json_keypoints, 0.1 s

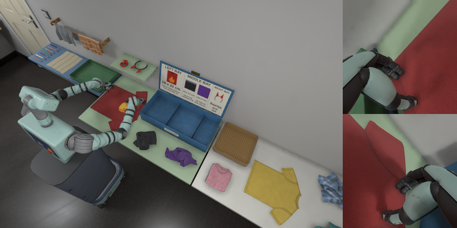R 659 -183 13, 0 0 -100, 100 0 0, 44, tips 13 11 104, 18 67 105, 4 67 105. L 659 188 13, 0 0 -100, -100 1 0, 44, tips 12 -11 105, 18 -68 105, 4 -68 105. Base. Camera -81 -924 1385, 48 28 -83, 51 -86 1
{"right": {"points": [658.5, -182.7, 133.0, 627.1, -182.9, 12.8, 690.7, -183.0, 13.1], "thumb": [12.8, 11.2, 104.1], "index": [17.6, 67.3, 105.1], "middle": [3.5, 67.5, 104.9]}, "left": {"points": [658.7, 187.3, 133.5, 627.0, 187.9, 13.4, 690.7, 187.5, 13.5], "thumb": [12.4, -11.4, 104.7], "index": [17.6, -67.6, 105.2], "middle": [3.6, -67.8, 105.1]}, "base": [0.0, 0.0, 0.000]}

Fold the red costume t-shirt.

{"right": {"points": [659.1, -182.9, 129.0, 637.4, -183.2, 9.1, 680.0, -183.3, 9.0], "thumb": [13.8, 28.2, 102.1], "index": [17.6, 56.3, 104.1], "middle": [3.6, 62.5, 103.9]}, "left": {"points": [659.3, 187.4, 131.3, 635.3, 187.9, 11.3, 683.0, 187.6, 11.2], "thumb": [13.4, -24.4, 102.7], "index": [17.6, -59.6, 104.2], "middle": [3.6, -63.8, 104.1]}, "base": [-0.1, 0.0, 0.000]}
